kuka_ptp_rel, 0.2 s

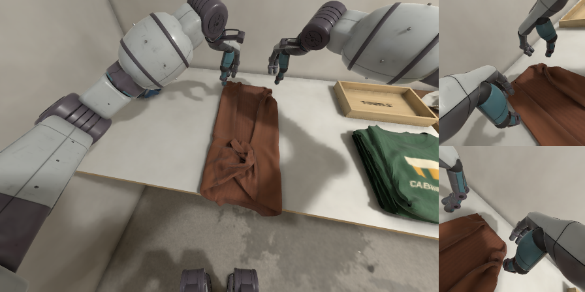R joints 119 53 -87 98 59 -58 47, 870 -244 130, 8 2 -100, 99 12 9, 52, tips 21 22 153, 30 94 154, 6 94 155. L joints 100 23 -57 95 51 -84 31, 824 -36 146, -3 2 -100, -89 45 3, 52, tips 21 -22 153, 30 -94 154, 6 -94 154. Torso joints 354. Base. Head 0 55. Camera 232 0 493, 57 0 -82, 0 -100 0

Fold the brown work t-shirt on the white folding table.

R: PTP_REL {A1 0.28, A2 0.23, A3 -0.12, A4 1.02, A5 -1.24, A6 -3.63, A7 4.24}
R: GRIP(52.5)
L: PTP_REL {A1 -0.13, A2 -0.90, A3 -0.16, A4 -3.31, A5 -2.75, A6 1.84, A7 1.89}
L: GRIP(51.6)
